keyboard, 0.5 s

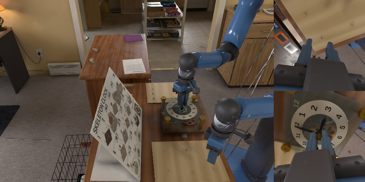R 200 640 789, 0 100 0, 87 0 50, 14. L 268 660 501, 0 100 0, 58 0 81, 35. Base. Camera 752, -1 58 81, 100 2 0

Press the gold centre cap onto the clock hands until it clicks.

R> a1 r12 x14
